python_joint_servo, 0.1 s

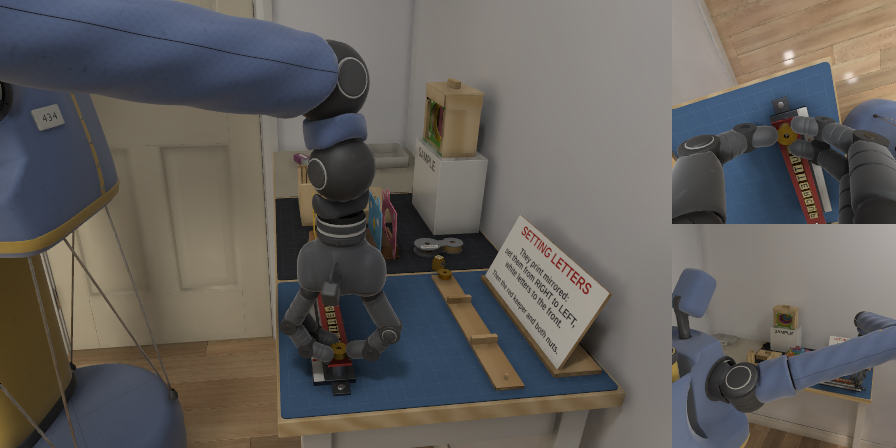R joints 119 54 -127 99 -75 14 -38, 762 -461 39, 0 0 -100, -99 16 0, 13, tips 0 -19 158, 15 17 160, -15 17 160. Torso joints 535. Base. Camera 792 -1012 481, -6 91 -41, 100 7 0
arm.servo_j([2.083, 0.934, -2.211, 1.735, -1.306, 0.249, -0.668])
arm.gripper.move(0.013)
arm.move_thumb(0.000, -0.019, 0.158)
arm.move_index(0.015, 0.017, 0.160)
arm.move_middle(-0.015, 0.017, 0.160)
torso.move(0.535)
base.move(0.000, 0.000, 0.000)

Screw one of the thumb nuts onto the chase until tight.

arm.servo_j([2.054, 0.948, -2.162, 1.732, -1.337, 0.233, -0.249])
arm.gripper.move(0.000)
arm.move_thumb(0.000, -0.014, 0.156)
arm.move_index(0.015, 0.014, 0.158)
arm.move_middle(-0.015, 0.012, 0.158)
